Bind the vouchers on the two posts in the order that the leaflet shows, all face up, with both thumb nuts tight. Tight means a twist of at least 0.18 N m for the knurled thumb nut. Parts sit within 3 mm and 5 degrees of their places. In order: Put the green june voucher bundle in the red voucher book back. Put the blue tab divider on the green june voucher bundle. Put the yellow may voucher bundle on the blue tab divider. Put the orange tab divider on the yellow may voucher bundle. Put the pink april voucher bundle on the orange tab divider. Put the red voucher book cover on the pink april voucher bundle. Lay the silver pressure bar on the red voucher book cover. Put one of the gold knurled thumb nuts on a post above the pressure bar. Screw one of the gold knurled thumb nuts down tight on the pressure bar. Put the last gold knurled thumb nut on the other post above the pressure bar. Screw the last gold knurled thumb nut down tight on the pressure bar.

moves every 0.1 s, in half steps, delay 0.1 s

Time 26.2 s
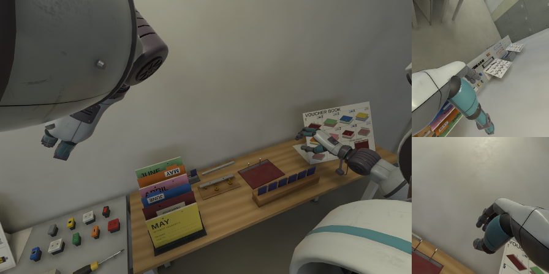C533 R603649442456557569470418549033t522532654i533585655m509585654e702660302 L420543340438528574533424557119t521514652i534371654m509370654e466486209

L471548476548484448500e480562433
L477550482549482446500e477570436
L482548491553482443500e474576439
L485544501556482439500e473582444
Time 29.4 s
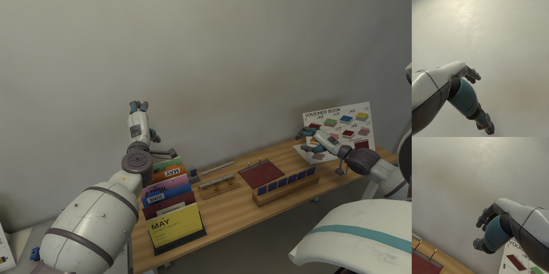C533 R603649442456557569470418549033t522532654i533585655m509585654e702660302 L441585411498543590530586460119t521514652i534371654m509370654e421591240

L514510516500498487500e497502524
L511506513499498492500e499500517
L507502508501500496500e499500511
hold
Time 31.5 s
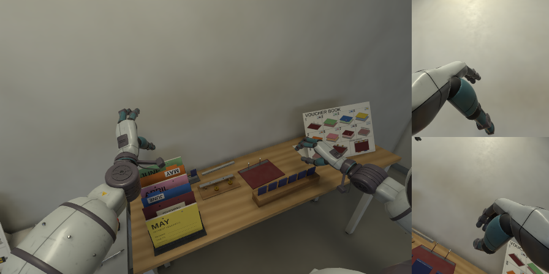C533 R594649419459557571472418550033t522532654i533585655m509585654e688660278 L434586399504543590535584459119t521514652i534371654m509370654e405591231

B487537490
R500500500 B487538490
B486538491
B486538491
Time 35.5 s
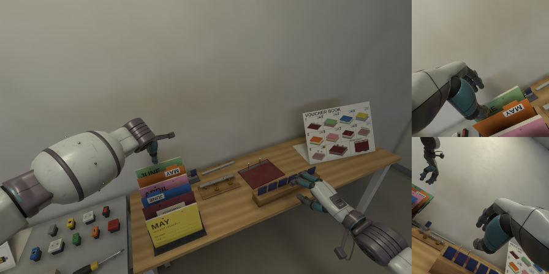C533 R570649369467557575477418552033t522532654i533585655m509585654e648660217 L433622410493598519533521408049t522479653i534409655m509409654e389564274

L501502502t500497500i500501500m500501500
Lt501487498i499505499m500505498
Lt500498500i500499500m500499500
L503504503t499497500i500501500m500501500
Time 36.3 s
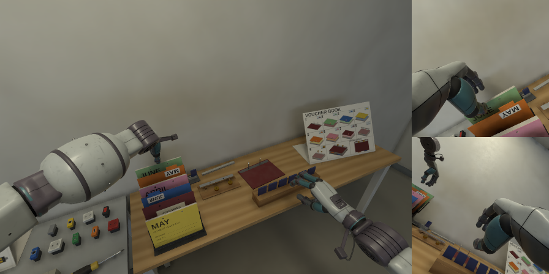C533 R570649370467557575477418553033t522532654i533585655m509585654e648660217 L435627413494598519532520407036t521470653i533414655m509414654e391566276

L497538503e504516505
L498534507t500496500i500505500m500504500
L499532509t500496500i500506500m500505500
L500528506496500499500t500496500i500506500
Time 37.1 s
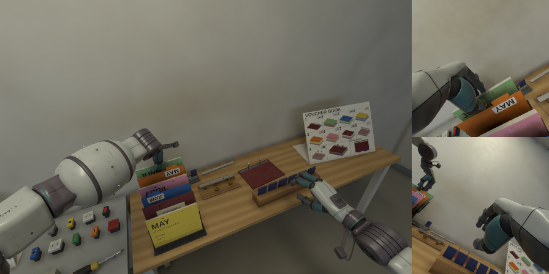C533 R570649370467557575477418552033t522532654i533585655m509585654e648660217 L435640415497600509532509406013t522460653i533428655m509426654e395572280

L497504505479500492500t500495500i500497500m500505500e525490523
L499502504484500495500t500495500m500505500
Lt499495500i500499500m500502500
Lt500494498i500503499m500503498
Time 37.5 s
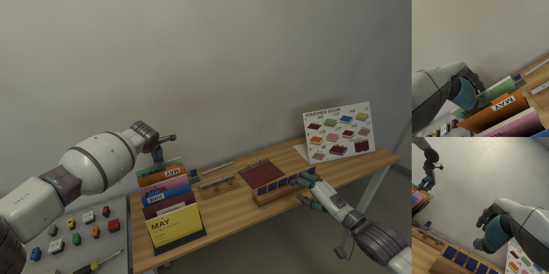C533 R570649370467557575477418552033t522532654i533585655m509585654e648660217 L434641415501600497532497405008t522456654i534425655m509429655e399571284

Lt502483493i499508497m499508495
Lt503474489i498513496m499514493
R494492506504502492500 L501498502t503473488i498512495m499516492
R480478517509506476500 L501494502499500498500t503474489i498511496
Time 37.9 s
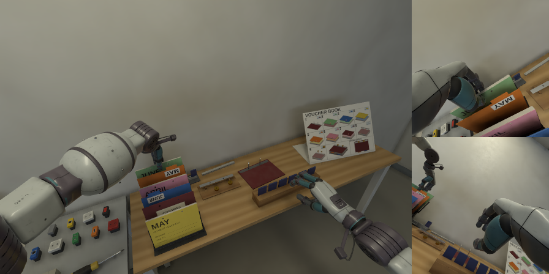C533 R570649370467557575476418552033t522532654i533585655m509585654e648660217 L434642415501600497532497405003t522452652i533428653m509429654e399571284

R465470520515510461500 L499492503i498511496
R449474517518512454500 L496490501
R441480513519514449500 L498486501498500501500
R438482510520512447500 L499476503496500499500
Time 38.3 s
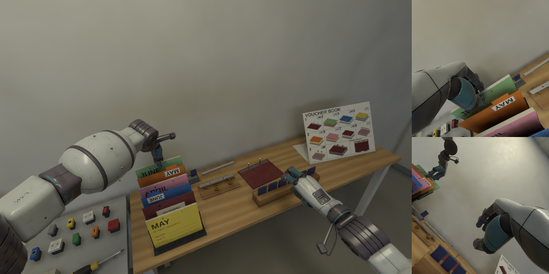C533 R561643374494553585453424544033t522532654i533585655m509585654e636671227 L434639415501600496532496405003t522452652i533428653m510429654e399570284

R438486510518510448500 L500462506495500497500
R438490510519510449500 L499452509493498498500
R437490508519512449500 L497438511491498497500e520466516
R435492509517512448500 L496424514488500496500e528458520
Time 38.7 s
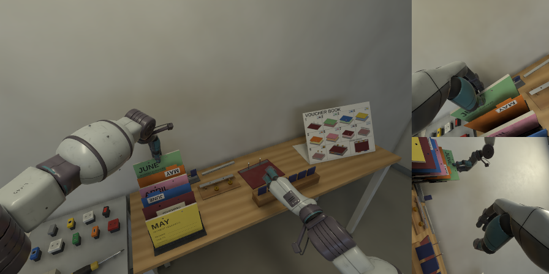C533 R548640377520536591429441539033t522532654i533585655m509585654e622679236 L434629417503599491532490406003t523453652i533428653m510430654e402566287

R434492509517510448500 L495410516488500496500e536456526
R435494509517510448500 L496400518486500496500e545454529
R435494509517510448500 L507404515487498494500e547458529
R434494511514510447500 L523414507494492487500e531464517
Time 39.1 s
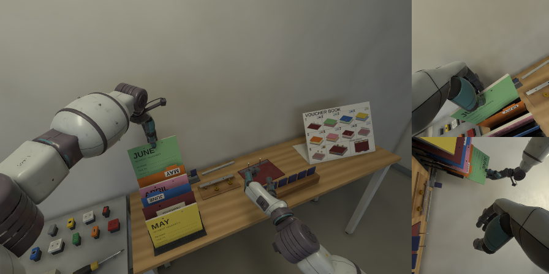C533 R535637379538511592414467539033t522532654i533585655m509585654e611684246 L434609420508598481532480407003t523453652i533428653m510431654e411556293

R434494511514512447500 L536426501498486482500e516472505
R432496510515512449500 L547436495501484478500e506480500
R430494511517512448500 L554442493502482474500e499484496
R430494511514512447500 L562448490501480472500e494488494
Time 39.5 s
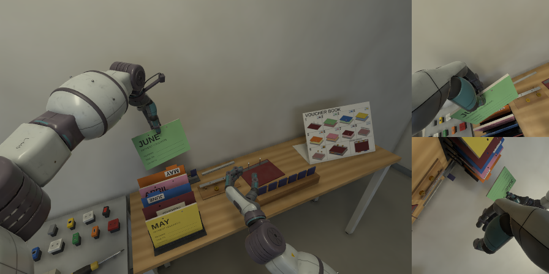C533 R520634381546482587411498546033t522532654i533585655m509585654e600685257 L444594419526595484539474412003t523453652i533428653m510431654e413551293

R432496512514512447500 L567458486501478470500e489498491
R433492514515512449500 L571460485502476468500e484500489
R431490514515514449500 L573464484502478468500e484504489
R429494515517514448500 L570476483500478468500e485512492
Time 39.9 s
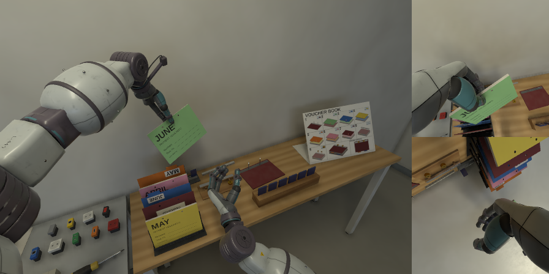C533 R505632383542454579422526557033t522532654i533585655m509585654e590685268 L461586417549587491546466418003t523453652i533428653m510431654e410551291

R428490519517514448500 L565482485501480470500e482514489
R429488521517516450500 L559488487501482472500
R436486523515514455500 L551498487501484477500
R449482530513512462500 L540504489500488481500
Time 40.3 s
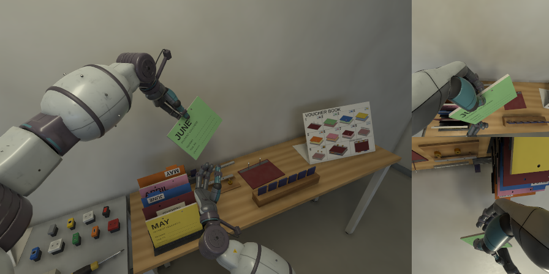C533 R489628387528431566442543569033t522532654i533585655m509585654e579684279 L475583414566575500550457425003t523453652i533428653m510431653e406554289

R466482526508508474500 L529504492501492485500
R485492513504502486500 L514504497
R498498501501500496500
L501498497
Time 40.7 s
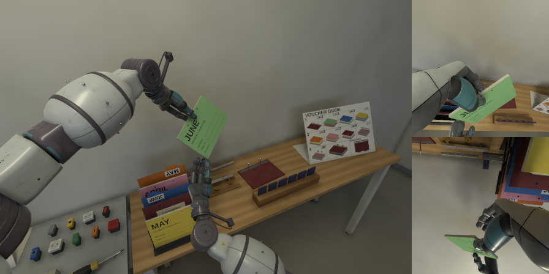C533 R484626390522425562451546574033t522532654i533585655m509585654e576682284 L479583413570571503550454427003t523453653i533428653m510431653e405557288

hold
R500500500
R501498502498498501500t500503500i500499500m500499500 Lt501474489m498513494
R499478504489494504500t500507500i500495500m500496500e505494515
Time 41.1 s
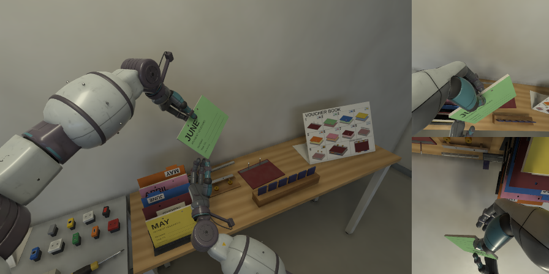C533 R484626390522425562450546573033t522532654i533585655m509585654e576682283 L479583413570571503550454427003t523453653i533428653m510431653e405557288

R498456507479490507500e499490522 L500498500
R500452513483492506500t500506500i500495500m500496500
R504466520t500505500i500495500m500496500
R508478523t500505500i500495500m500496500
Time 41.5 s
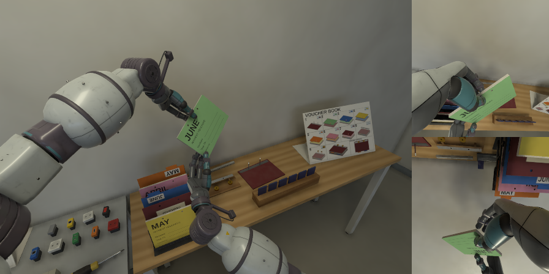C533 R485617393521433571445552565019t522540654i533579655m509580654e575680288 L479583413570571503550454427003t523453653i533428653m509431653e405557288

R506484519t499505500i500495500m500496500
R504488513t499505500i500495500m500496500
R503488509t500505500i500495500m500496500
R503490508t500506500i500494500m500495500
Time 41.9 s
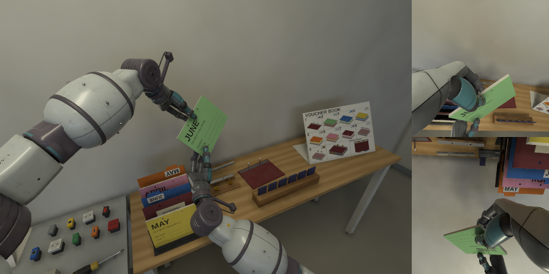C533 R486614397521433571445552565009t521545654i534573655m509575654e575679291 L479583413570571503550454427003t523453653i533428653m509431653e405557288

Rt500501499i500499499m500495500
R501498502500498500500t500500499i500500499m500495500
Rt500507498i499495499m500499499
Rt502520494i499490498m500495497
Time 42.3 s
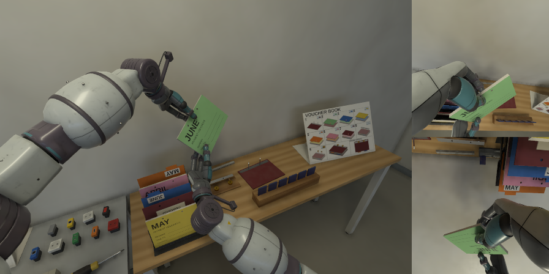C533 R486614397520433571445552565006t521545654i534572655m509571655e575679291 L479583413570571503550454427003t523453653i533428653m509431653e405557288

Rt503530489i497485495m499490494
R500500500t504533486i497483493m499487493 Lt500479492i499509497m498510496
R503502501 L504504499t500492497i500503499m499504498
R504504501t504531487 L506506500t501500500i500499500m501500500
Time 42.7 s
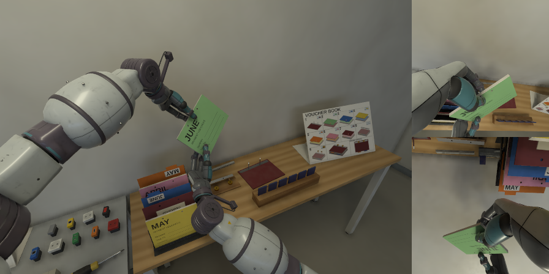C533 R486614397520433571445552565003t522548653i534571655m509571654e576679291 L479583413570571503550454426003t522453653i533429653m508430654e405557288

R506506500 L506506500t501500500m501500500
R507504502 L508506499t501500500i500499500m500499500
R507504502 L508506499t500500499i500499500
R506506500 L506506500t500502499i500497500m500498499
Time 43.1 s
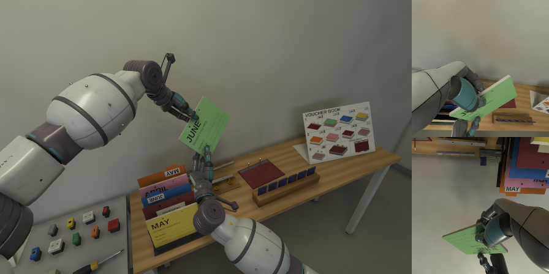C533 R487616398520433571444552565003t522548653i535571655m509571654e577679291 L480585413571571503550454427007t523455653i533426654m509428654e405558289

R508506499 L499500498t499508499i500492500m500493499
R509508501 L491490499t499512501i500488501m500487500
R511510501 L480478498t499513501i500487501m500483500
R515512499499502498500 L473476496501500502500t499510501i500490501
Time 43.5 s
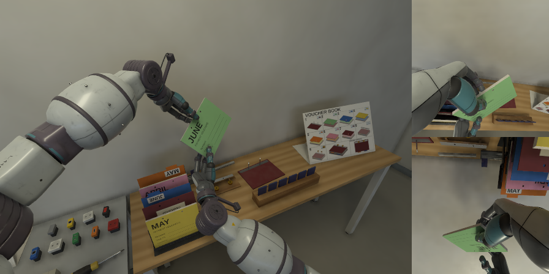C533 R489618398520433572444552565003t521547653i535570655m509572654e579679290 L479583413571571503550454427030t522466653i533415654m509416654e405557288

R530522503492510494500 L468498479504502513500m500495500e476482478
R549532509480522490500 L466526461511506526500t500503500i500498500m500501501
R559536512470532485500 L461552452516510535500i500501500
R558534517464536480500e463502502 L455566452518512541500t500501500i500502500
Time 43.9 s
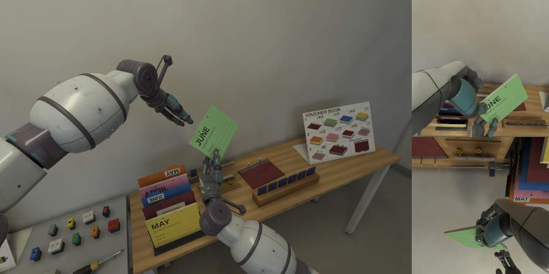C533 R499625400526441577459565564003t521547654i535570655m509572654e579680287 L471588406557582506553468421040t521471653i533410655m509411654e397555281

R557534519460538480500e471488533 L453578454516512543500
R556534522460540480500e471480547 L455584458516514543500
R556534524460540480500e475472559 L458586461516514543500
R554536524457540478500e468472555 L457588459516512541500
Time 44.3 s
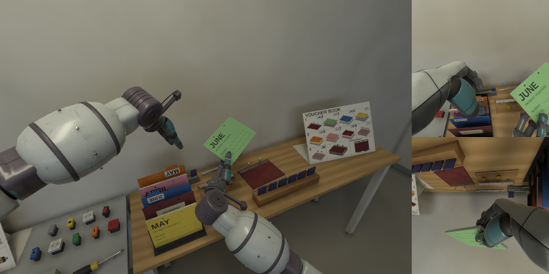C533 R510632404538457582484585551003t521547654i534569655m509571654e575678292 L461604398533594513552493415040t521472653i533411655m509412655e390556274

R554536522457540478500e455476542 L457586459516512541500
R551540521458540480500 L459586459518514541500
R550548523458538480500 L464584461516512537500e477530474
R548554524458536482500e444482523 L470580466513510534500e482530478
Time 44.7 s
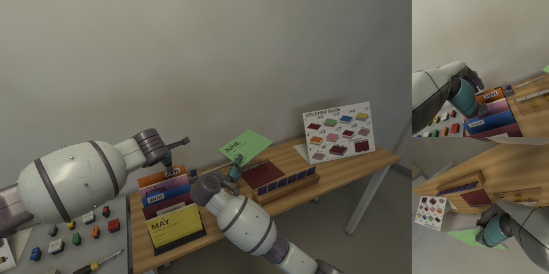C533 R525644409557477579514597518003t521547654i534569654m509571653e566672303 L450626388502597525540522411040t521472653i533412655m509412655e382562265

R538558519466530486500e451488510 L478564472511508526500e486528484
R523556513478520490500 L486550477506506517500e492524488
R510538505490510495500 L491532484503502509500e496516493
R503510501
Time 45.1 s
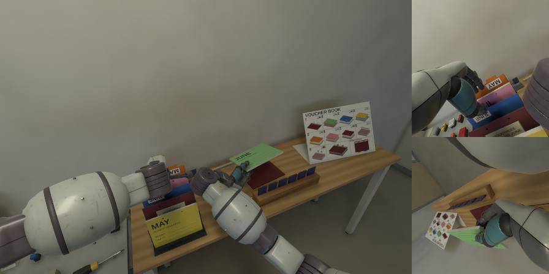C533 R531655412567485573523597498003t521547654i534569654m509571653e559671304 L446637384490595530532532411040t521472653i533412655m509412655e380567262

hold
hold
R500500500500500500500t506532487i496484494m499488495
hold
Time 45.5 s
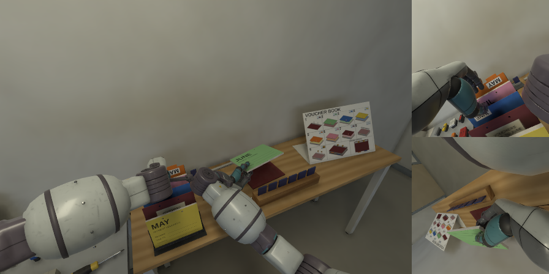C533 R531655412568486572523597498003t521547654i534569654m509571653e559670304 L446637384489595531532533411040t521472653i533412655m509412655e380567262

R501508510
R502528533501502502500
R514550554499504503500
R535570566499504504500
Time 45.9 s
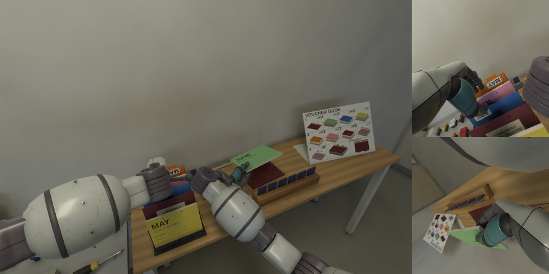C533 R531659417569487571522598497003t521547654i534569655m509571653e558670305 L446637383489595531532533411040t521472653i533412655m509412655e380567262

R551582565499502504500
R556580555497502505500
R547566541
R532550525499500503500
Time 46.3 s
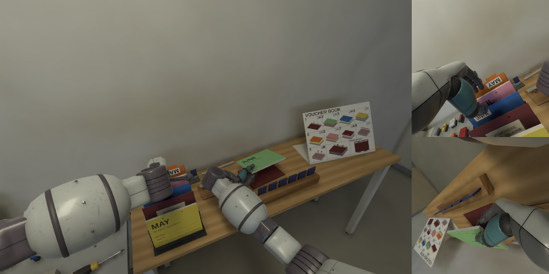C533 R543678431572490569519598495003t521547654i534569655m509571653e560667310 L446637384489595531532533411040t521472653i533412655m509412655e380567262

R517534513
R506516504
R500504500 L500500500
hold
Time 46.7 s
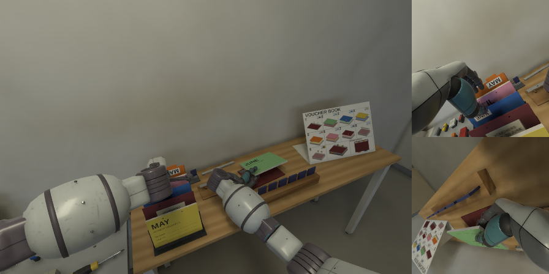C533 R545683433572491569518598494003t521547654i534569655m509571653e561667311 L445637384489595531532533411040t521472653i533412655m509412655e380567262

hold
Rt506532486i496483492
hold
R499500503502500499500 L498510501t500497500i501504500m500503500
R495502504504502501500 L496530506500502500500t500495500i501506500m500505500
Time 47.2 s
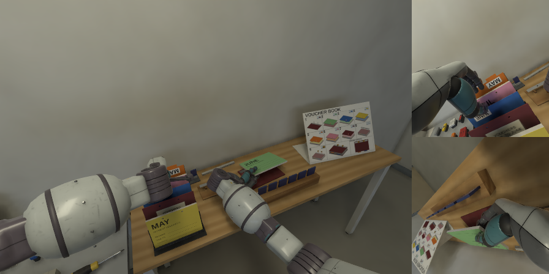C533 R545683433572491569518598494003t521547654i533569654m509571653e561667311 L446637384489595531532533411039t521472653i533412655m509412655e380568262

R493506504504502501500 L494546506i500506500m500505500
R491506505 L497546503t500496500i500506500m500505500e501524504
R492504503 L498542501500500500500t500496500i500506500m500505500e504518505
R496502501 L497536503t500496500i500506500m500505500
